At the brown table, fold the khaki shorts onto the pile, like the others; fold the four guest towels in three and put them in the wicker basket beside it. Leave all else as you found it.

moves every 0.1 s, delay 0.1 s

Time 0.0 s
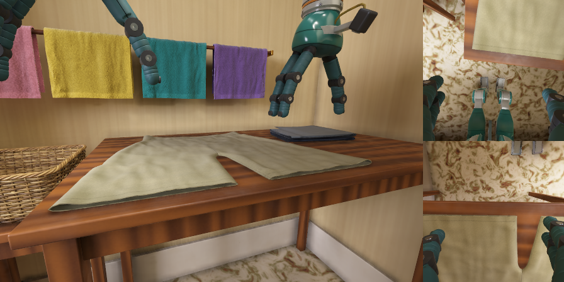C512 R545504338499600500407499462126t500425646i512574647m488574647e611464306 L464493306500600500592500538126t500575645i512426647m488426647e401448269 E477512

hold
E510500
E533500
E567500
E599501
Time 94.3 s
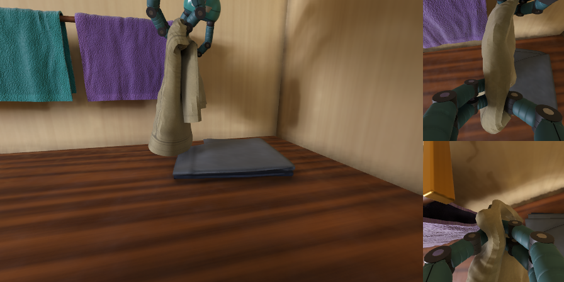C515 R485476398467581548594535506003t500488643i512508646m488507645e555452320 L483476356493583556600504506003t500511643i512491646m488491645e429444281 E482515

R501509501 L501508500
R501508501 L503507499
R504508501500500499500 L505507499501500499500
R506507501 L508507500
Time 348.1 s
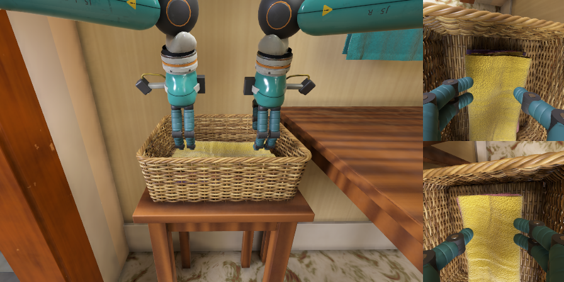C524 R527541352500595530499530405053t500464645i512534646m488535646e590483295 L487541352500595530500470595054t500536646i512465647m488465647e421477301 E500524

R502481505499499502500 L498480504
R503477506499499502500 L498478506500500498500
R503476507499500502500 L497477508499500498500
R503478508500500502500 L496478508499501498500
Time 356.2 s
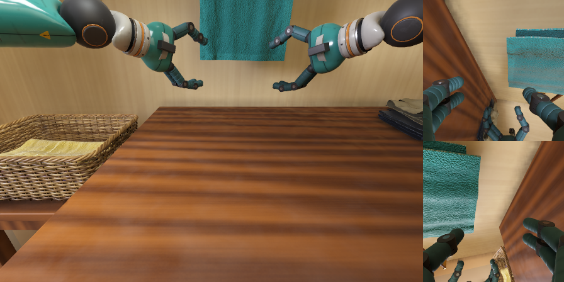C524 R541506378444527578522596483079t500451645i512547646m488547646e619485272 L493506378566525571521403515079t500548646i512453647m488452647e398490288 E500524

R506497509514496497500 L504496509515501503500e512526497
R505498508513496497500 L504498509514500503500e513525497
R506496509514497497500 L504497509514501503500e513521497
R505497509514497497500 L503498509514501503500
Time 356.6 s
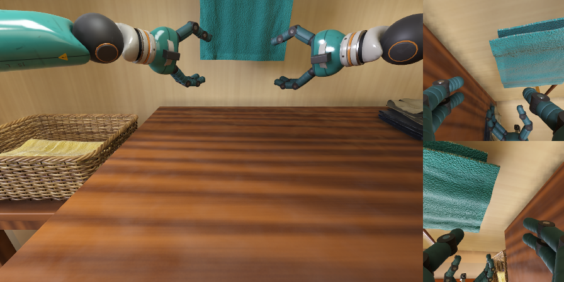C524 R543504382440513579527596504079t500451645i512547646m488547646e618486273 L495504382567513573526404493079t500548646i512453647m488452647e402499287 E500524

R505498509513497496500 L503498508513500502500
R504498508512498496500 L503497508513500502500
R504497507512498497500 L503498508512500503500
R504498507511498498500 L503497507511500503500
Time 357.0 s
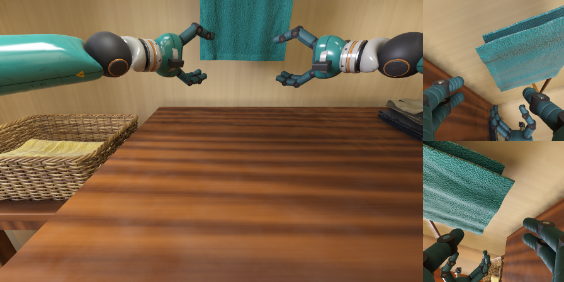C524 R545503386437501578532592524079t500451645i512547646m488547646e616488275 L496503386568501574530408474079t500548646i512453647m488452647e408506287 E500524

R504498507510498498500 L503498506510500502500
R503498506509499497500 L502498506509500502500
R503498505508499497500 L502498505508500502500
R503498504507499498500 L502498504507500501500
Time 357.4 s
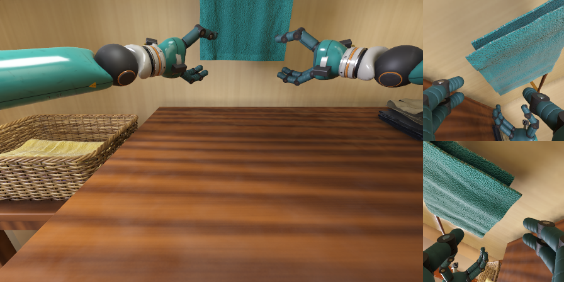C524 R547502388435492575534586539079t500451645i512547646m488547646e614490277 L498502388568492573533414460079t500548646i512453647m488452647e412508287 E500524

R502499503505499499500 L502500503505500501500e505501502
R501500502503500500500 L501500502503499501500
hold
R500500500500500500500
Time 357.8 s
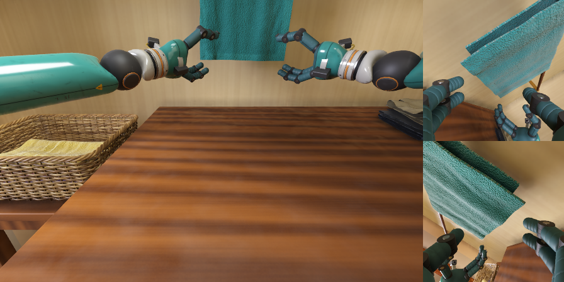C524 R548501390434487574535582546079t500451645i512547646m488547646e612491278 L498502390568488572535418454079t500548646i512453647m488452647e414509287 E500524

hold
hold
R500500503 L500500503
R500500506 L500500506
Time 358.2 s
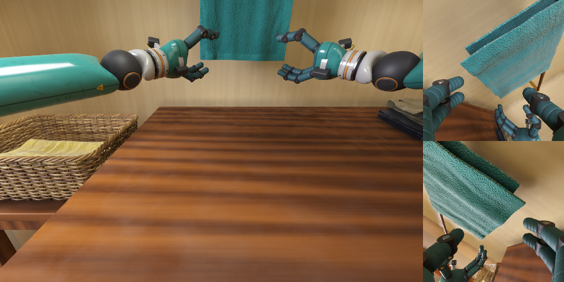C524 R548501390434487574535582546079t500451645i512547646m488547646e612491278 L498502390568487573535419454079t500548646i512453647m488452647e414510287 E500524

R500500509 L501500509
R501499511 L501501510e504487509
R500500512 L500501512e504485510
R500500513e489494511 L499501513500500500500
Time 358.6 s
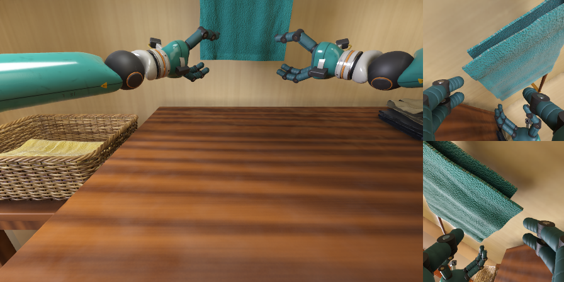C524 R548501393434487574535582546079t500451645i512547646m488547646e609490281 L499502393568487572535418453079t500548646i512453647m488452647e416506290 E500524

R500501513e488493511 L500502513
R501498513e488493510 L500500512
R501499511e488496509 L500500511
R500500510 L500502510
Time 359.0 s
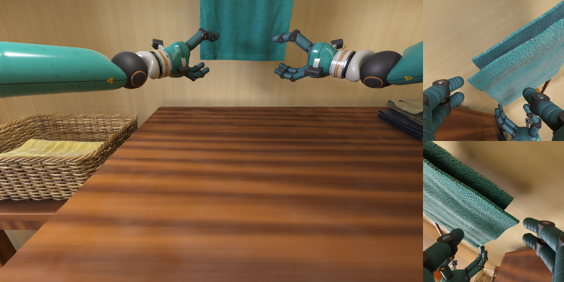C524 R548501399434487574535582546079t500451645i512547646m488547646e604487286 L499502399568487572534419453079t500548646i512453647m488452647e419501294 E500524

R500499509 L501499509
R500500507 L500501506
R500500503 L500500503
L500500501
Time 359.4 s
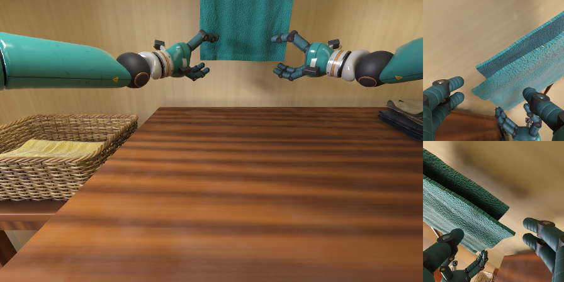C524 R548501403434487574535582546079t500451645i512547646m488547646e599487289 L499502402568487572534419453079t500548646i512453647m488452647e422498296 E500524

hold
hold
Rt500505500i500495500m500495500 Lt500495500i500504500m500504500
Rt500513500i500488500m500488500 Lt500487500i500512500m500512500
Ri500488500m500488500 Lt500488500m500512500
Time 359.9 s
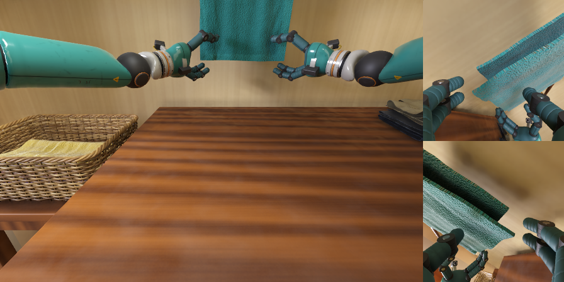C524 R548501403434487574535582546077t500452645i512546646m488547646e599487289 L499502403568487572534418453078t500548646i512453647m488453647e423497296 E500524

Rt500511500i500488500m500488500 Lt500489500i500512500m500512500
Rt500503500i500497500m500497500 Lt500498500i500502500m500502500
Rt500511498i500491499m500491499 Lt500489498i500509499m500509499
Rt500502500i500499500m500499500 Lt500498500i500502500m500502500
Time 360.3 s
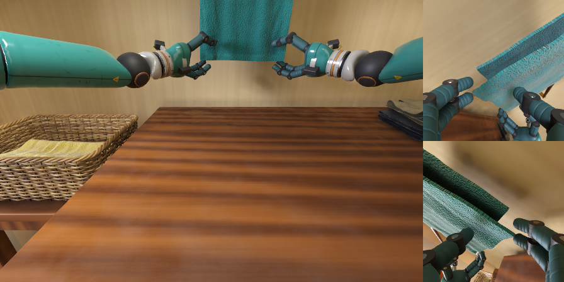C524 R548501403434487574535582546052t500465646i512534646m488534647e599487289 L499502403568487572534418453053t500535646i512466647m488465647e423497296 E500524

Rt500511498i500492499m500491499 Lt500489498i500509499m500509499
R500499500t500498501i500500501m500500501 Lt500501501i500501500m500501500
hold
R500499500 L500499500
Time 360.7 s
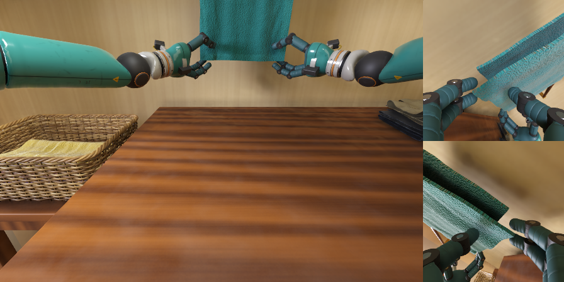C524 R548501403434487574535582546038t500473644i512528646m488528646e599487289 L499502403568487572534418453039t500527645i512472646m488471646e423497296 E500524

R500499500i500501500m500501500 L500498500
R500498500 Lt500501500i500499500
R500498500 L500499500
R500498500 L500499500
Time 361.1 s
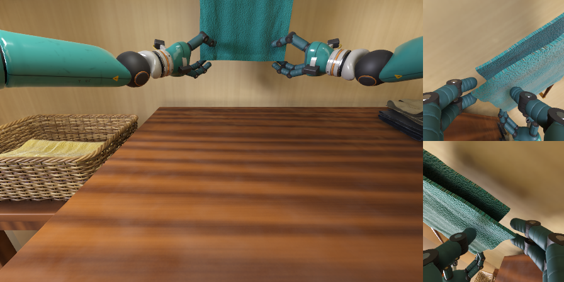C524 R548500403434487574535582546045t500468646i512530647m488530647e600487289 L499502403568487572534418453044t500531646i512470646m488470646e423497296 E500524

L500498500
R500499500500501500500
R500499500
hold
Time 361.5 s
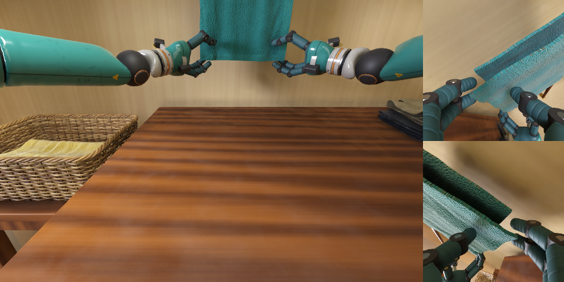C524 R548500403434487574536582546045t500468646i512530647m488530647e600486288 L499501403568487572534418453044t500531646i512470646m488470646e422497296 E500524

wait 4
Rt500505500i500495500m500495500 L500499500t500495500i500505500m500504500
R500500499 L500499499
R500499498t500505500i500495500m500495500 Lt500495500m500504500
R500499498t500505500i500495500m500495500 L499500498t500495500i500505500m500504500
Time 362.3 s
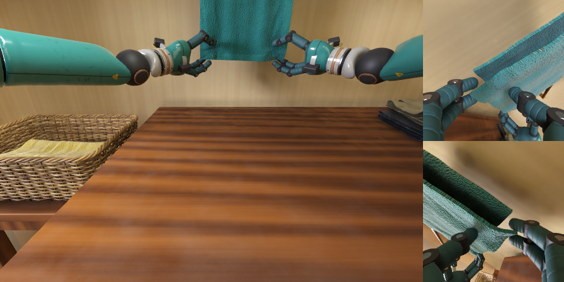C524 R548500403434487574536582545039t500472646i512527647m488527647e600486288 L499501402568487572534418453039t500528646i512473646m488473646e422497296 E500524

R500500498t500505500i500495500m500495500 L500500498t500495500i500505500m500504500
R500500498t500505500i500495500m500495500 L500500498t500495500m500504500
R500500498t500505500i500495500m500495500 L501500497500501499500t500495500i500505500m500504500
R500499498t500505500i500495500m500495500 L500500497t500495500i500504500m500504500
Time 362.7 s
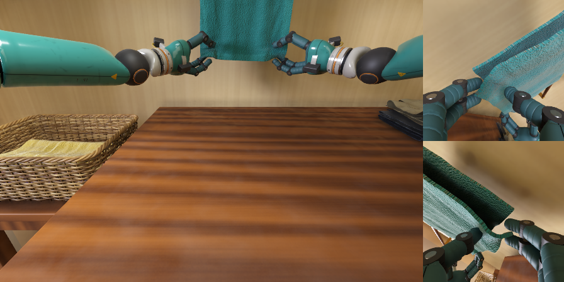C524 R548499402434487574536582545029t500477646i512523647m488523647e602486287 L499501402568487573535418454029t500523646i512478646m488476646e421497296 E500524

R500499498t500505500i500495500m500495500 L500500497t500495500i500504500m500504500
R500499497501499500500t500505500i500495500m500495500 L500499498t500495500i500504500m500504500
Rt500505500i500495500m500495500 L500499498t500495500i500504500m500504500
R500500498t500505500i500495500m500494500 L500499498t500495500i500504500m500504500
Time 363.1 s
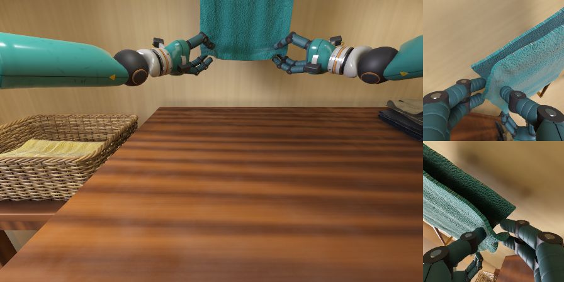C524 R548499401434487574535581546016t500483646i512516647m488516647e603486287 L499501401568487572534418453018t500516646i512483646m488481646e420498295 E500524

R500499498t500505500i500495500m500494500 L500500498t500495500i500505500m500504500
R500499498t500505500i500495500m500494500 L500500498t500495500i500505500m500504500
Rt500506500i500495500m500494500 Lt500495500i500505500m500504500
R500501499t500506500i500495500m500494500 L500500499t500495500i500505500m500504500
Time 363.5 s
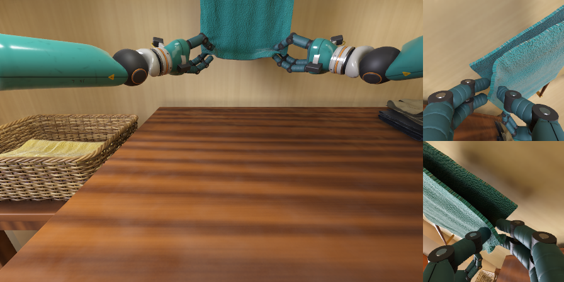C524 R548499400434487574535581546005t500489646i512511647m488511647e603486286 L499501400568487572533418453007t500510646i512488646m488486646e420499295 E500524

Rt500506500i500494500m500493499 Lt500495500i500505500m500504500
Rt500507500i500494500m500492499 Lt500495500i500505500m500504500
Rt500503498i500493499m500492498 Lt500494499i500506499m500504500
R500500500t500509496i500493497m500491496 Li500507499m500504500
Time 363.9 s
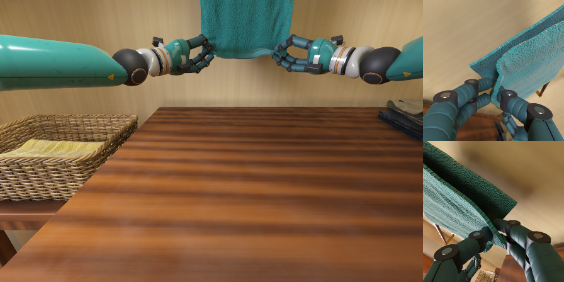C524 R548499399434487574535581546000t500492648i512507648m488508649e604486286 L499501399568487572533418453000t500506647i512491648m488490646e419499295 E500524

Rt500520490i500485493m500483492 Lt500497499i500503499m500505500
Rt500529484i500480489m500477488 Lm500506500
Rt500530482i500478488m500475487 Lm500506499
Lm500507499
Lt500491496i500508497m500506497
Lt500482490i500515493m500513493
R500500499 Lt500473484i500522489m500520489
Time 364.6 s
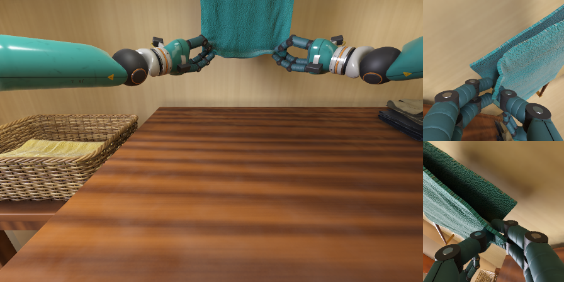C524 R548499399434487574535581546000t500493647i512505647m488507648e604486286 L499501399568487572533418453000t500506647i512491648m488494648e419499295 E500524

R500499495498500501500 L500499496499500500500t500472482i500523488m500521488
R500499491496501502500 L500498491498500499500
R500499487494501502500 L499497487496500498500t500473483m500520489
R499499483493501503500 L500497484495500497500
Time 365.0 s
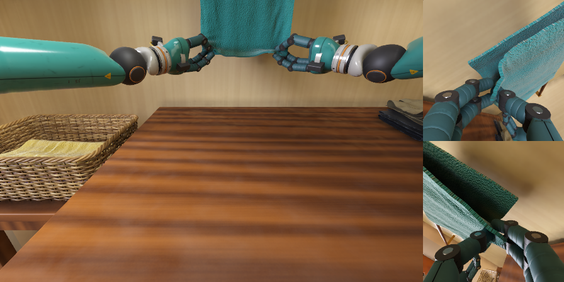C524 R548499397435488575534584543000t500493647i512504647m488507648e606486284 L499500397568488572533417455000t500504646i512492647m488495647e418500294 E500524

R500498481493501504500 L500497481495501497500
R500499480492501504500 L500498480495501496500
R500498479491501504500 L500496480495500496500
R499498479491502504500 L501496479494500496500
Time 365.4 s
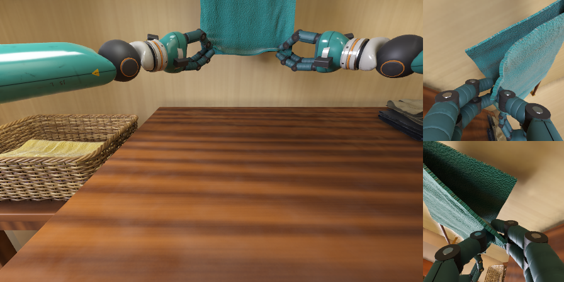C524 R548498389436494577530590532000t500493646i512504647m488507648e614485278 L498499389568490573528412462000t500504646i512492647m488495647e413506289 E500524

R499497479491502504500 L500495480493501496500
R499497480491502504500 L500496482493501496500
R500496483491502504500 L500495484494501497500
R499496486491501504500 L500496486494500497500
